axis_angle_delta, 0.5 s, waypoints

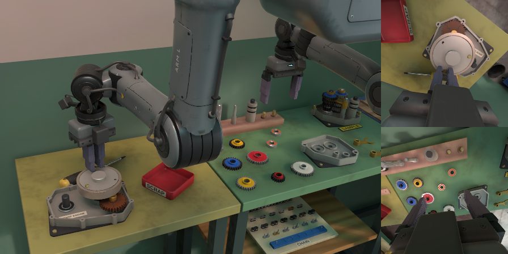R 429 -221 156, 0 0 -100, 0 -100 0, 94. L 359 350 95, 0 0 -100, -32 95 0, 14. Base. Camera -480 511 682, 78 -38 -50, -41 -91 5

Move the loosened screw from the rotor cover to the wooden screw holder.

right position: -0.1 0.0 0.0
left position: 0.0 0.0 0.8; rotation: 0.00 0.00 -1.00 58.2
base: 0.0 0.1 0.0
